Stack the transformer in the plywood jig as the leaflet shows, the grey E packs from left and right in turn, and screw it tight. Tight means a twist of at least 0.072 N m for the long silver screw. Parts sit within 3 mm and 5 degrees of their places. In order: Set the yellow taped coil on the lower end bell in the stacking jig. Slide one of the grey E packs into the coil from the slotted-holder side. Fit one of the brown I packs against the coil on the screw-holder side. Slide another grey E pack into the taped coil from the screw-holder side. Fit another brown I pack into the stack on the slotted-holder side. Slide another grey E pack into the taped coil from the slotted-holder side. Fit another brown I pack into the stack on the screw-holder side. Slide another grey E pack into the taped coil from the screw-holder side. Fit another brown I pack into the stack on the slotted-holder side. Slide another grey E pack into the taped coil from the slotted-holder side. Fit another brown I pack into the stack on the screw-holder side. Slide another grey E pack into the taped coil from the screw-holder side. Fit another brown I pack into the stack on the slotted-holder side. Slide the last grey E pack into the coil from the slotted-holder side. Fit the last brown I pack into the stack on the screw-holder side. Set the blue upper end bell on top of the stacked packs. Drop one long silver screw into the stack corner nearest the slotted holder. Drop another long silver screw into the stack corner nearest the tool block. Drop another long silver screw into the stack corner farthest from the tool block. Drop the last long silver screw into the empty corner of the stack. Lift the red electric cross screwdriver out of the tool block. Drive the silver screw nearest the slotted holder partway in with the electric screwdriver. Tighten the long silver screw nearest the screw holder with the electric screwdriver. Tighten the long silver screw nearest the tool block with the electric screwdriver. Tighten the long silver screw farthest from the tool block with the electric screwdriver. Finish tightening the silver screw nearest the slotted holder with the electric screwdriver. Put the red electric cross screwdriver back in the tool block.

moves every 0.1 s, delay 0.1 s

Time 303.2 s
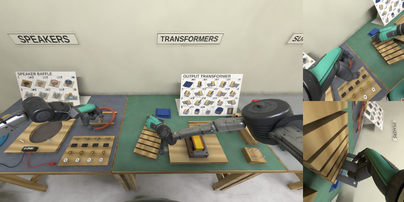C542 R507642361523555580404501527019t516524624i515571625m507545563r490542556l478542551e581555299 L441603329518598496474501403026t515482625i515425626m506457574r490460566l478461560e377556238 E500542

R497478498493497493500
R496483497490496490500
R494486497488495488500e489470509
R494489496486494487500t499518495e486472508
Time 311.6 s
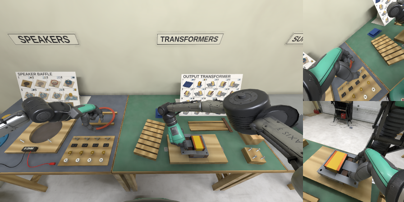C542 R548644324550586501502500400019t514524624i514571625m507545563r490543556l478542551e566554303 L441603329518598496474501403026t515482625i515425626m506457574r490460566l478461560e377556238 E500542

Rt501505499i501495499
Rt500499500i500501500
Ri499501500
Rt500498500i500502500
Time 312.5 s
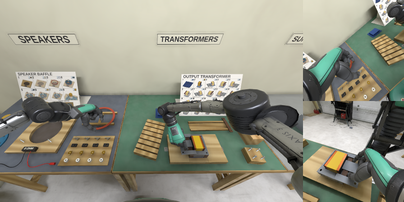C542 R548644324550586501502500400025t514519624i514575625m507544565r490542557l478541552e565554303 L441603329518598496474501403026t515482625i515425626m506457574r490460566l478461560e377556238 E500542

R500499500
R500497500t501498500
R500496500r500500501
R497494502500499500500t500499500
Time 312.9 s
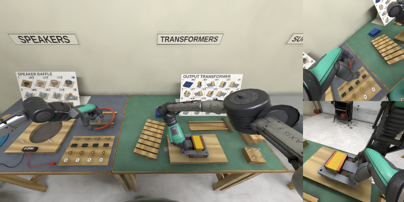C542 R548643324550586501502500400027t515518624i514575625m507544570r490541562l479540556e566554303 L441603329518598496474501403026t515482625i515425626m506457574r490460566l478461560e377556238 E500542

R493493504500498499500m500500502r500500502l500500502
R486494508500496499500t500501500i501500500m500500503
R481496510500495498500r500500502
R478500511500494498500r500500502l501500501e469505499
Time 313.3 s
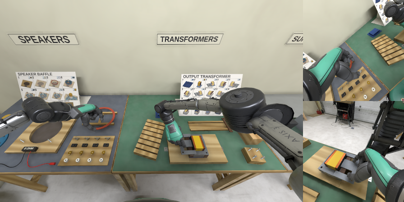C542 R542641328551586504507500400026t515518624i515575625m507544573r490541564l478540558e559554303 L441603329518598496474501403026t515482625i515425626m506457574r490460566l478461560e377556238 E500542

R479503510500495499500m500500501e468507498
R484506507500496499500e475510495
R490507503r500500501l500500501e484511494
R495507500m500500501e492509495
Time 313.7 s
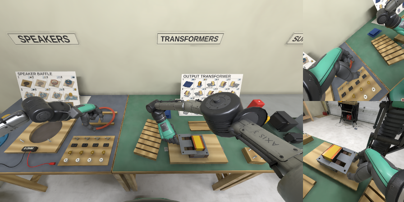C542 R535643331553585506513499401026t515519624i515575625m507544573r490541565l479539559e549558302 L441603329518598496474501403026t515482625i515425626m506457574r490460566l478461560e377556238 E500542

R499504500e498506497
R500502500
hold
hold
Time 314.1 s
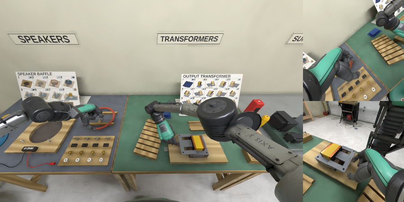C542 R535644331553585506513500401026t515519624i515575625m507544574r490541566l479539560e548560301 L441603329518598496474501403026t515482625i515425626m506457574r490460566l478461560e377556238 E500542

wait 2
R501500500
R503500500
R504500500
R505500500
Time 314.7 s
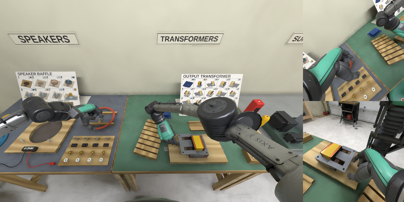C542 R536644331553585507513500401026t515519624i515575625m507544574r490541566l479539560e549559301 L441603329518598496474501403026t515482625i515425626m506457574r490460566l478461560e377556238 E500542

R505500500
R506499500
R507499500
R507500500
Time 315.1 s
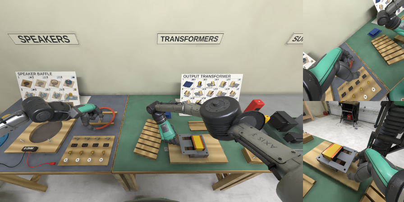C542 R538644331553585507513500401026t515519624i515575625m507544574r490541566l479539560e551559302 L441603329518598496474501403026t515482625i515425626m506457574r490460566l478461560e377556238 E500542

R506500500
R506500500
R506500500
R506500500
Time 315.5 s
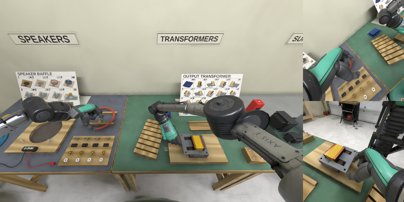C542 R540644331553585507513500401026t515519624i515575625m507544574r490541566l479539560e553559302 L441603329518598496474501403026t515482625i515425626m506457574r490460566l478461560e377556238 E500542

R506499500500500501500
R507499500i500500501
R507500500
R506500500
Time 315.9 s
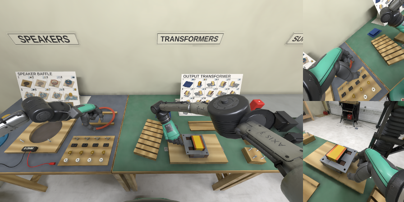C542 R543644331552585507513500401026t515519624i515575626m507544574r490541566l479539560e556558302 L441603329518598496474501403026t515482625i515425626m506457574r490460566l478461560e377556238 E500542

R506500500
R506500500
R506500500i500500499
R506500500
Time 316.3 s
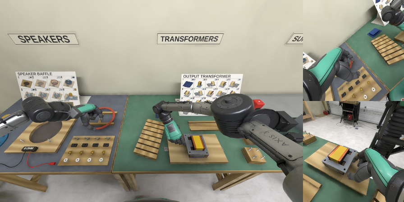C542 R545644331552585506513500401026t515519624i515575626m507544574r490541566l479539560e559557302 L441603329518598496474501403026t515482625i515425626m506457574r490460566l478461560e377556238 E500542

R506500500
R506500500
R505500500
R504500500
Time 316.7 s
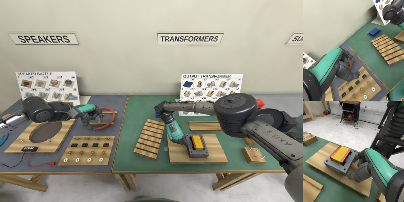C542 R548644331552585506513500401026t515519624i515575625m507544574r490541566l479539560e560557302 L441603329518598496474501403026t515482625i515425626m506457574r490460566l478461560e377556238 E500542

R503500500
hold
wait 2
Ri501500501
hold
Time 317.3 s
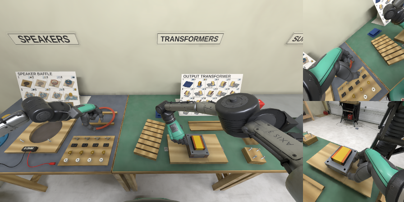C542 R548644331552585506513500401025t515519624i515575626m507544574r490541566l479539560e561557302 L441603329518598496474501403026t515482625i515425626m506457574r490460566l478461560e377556238 E500542

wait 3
R501500500t500505500i500494500
R499499500
R496495500t500505500i500493500
R494490500t500504500e498491503
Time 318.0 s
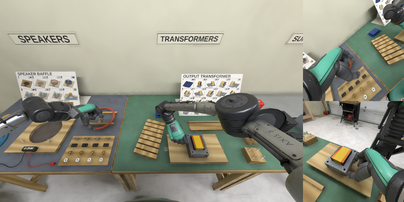C542 R547643331552585506513500401018t515523624i515569626m507544574r490541566l479539560e560557302 L441603329518598496474501403026t515482625i515425626m506457574r490460566l478461560e377556238 E500542

R494485501500498500500i500495499
R497481504500496500500t500509498i501490497m500500498r500500498l500500498
R504481507499493500500t500502500i500500499m499500500r500499500l500499500
R511482509498490500500r500500501
